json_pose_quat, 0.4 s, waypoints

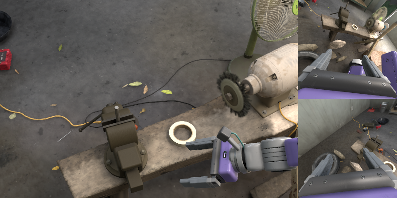R 373 -333 479, 84 5 -54, 6 -100 1, 94. L 420 64 342, 7 -83 -55, -90 -29 32, 94. Camera 360 106 1325, 16 -58 -80, -97 -26 0
{"right": {"position": [0.373, -0.333, 0.479], "rotation": [0.009, -0.876, -0.032, -0.480], "gripper": 0.094}, "left": {"position": [0.420, 0.064, 0.342], "rotation": [0.381, 0.755, -0.455, 0.278], "gripper": 0.094}}

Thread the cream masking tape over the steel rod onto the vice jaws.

{"right": {"position": [0.384, -0.392, 0.408], "rotation": [-0.014, -0.882, 0.021, -0.471]}, "left": {"position": [0.420, 0.064, 0.339], "rotation": [0.381, 0.755, -0.456, 0.278]}}
